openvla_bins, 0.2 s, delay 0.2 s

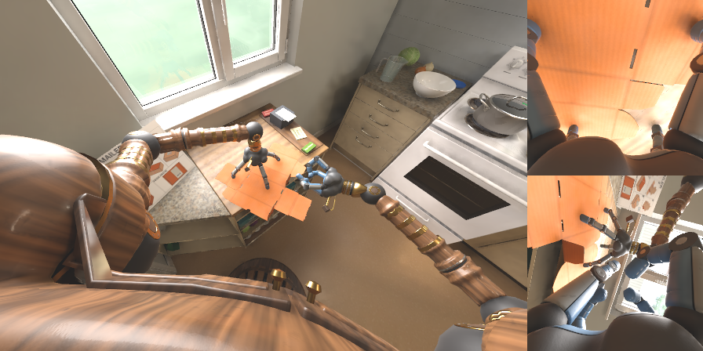R 162 1 781, -86 -24 45, 6 -93 -37, 15, tips 0 0 179, 34 0 132, 0 34 132, -34 0 133. L -39 -36 996, 1 55 84, -90 37 -23, 195, tips 0 137 159, 138 0 162, 0 -138 162, -137 0 162. Base. Camera 816, 0 -54 -84

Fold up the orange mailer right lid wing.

145 123 153 136 144 106 20 128 128 128 128 128 128 128 128 128 128 128 128 128 128 128 128 128 128 255 128 128 128 128 128 128 128 128 128 127 127 128 128 128 128
